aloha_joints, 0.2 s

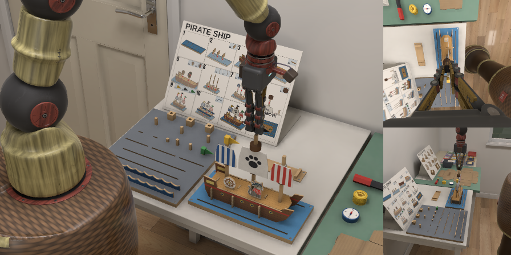R joints 18 18 29 98 0 36 -119, 542 -164 271, -1 0 -100, -98 -20 1, 13. Torso joints 410. Base. Camera -508 -922 1207, 59 55 -59, 67 -74 -2
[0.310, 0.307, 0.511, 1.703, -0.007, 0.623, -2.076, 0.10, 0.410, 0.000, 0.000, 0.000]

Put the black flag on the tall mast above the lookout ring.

[0.311, 0.316, 0.516, 1.700, -0.007, 0.612, -2.077, 0.07, 0.410, 0.000, 0.000, 0.000]
